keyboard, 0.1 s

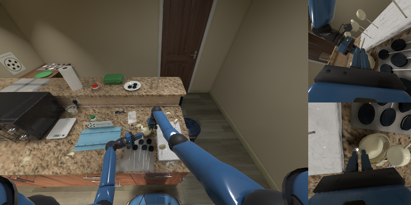R -28 805 510, -21 98 -6, -92 -22 -32, 15. L -92 725 399, 85 20 49, 4 90 -43, 3. Base. Camera 1775, 0 69 72, 100 0 0

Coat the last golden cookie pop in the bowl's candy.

L> z3
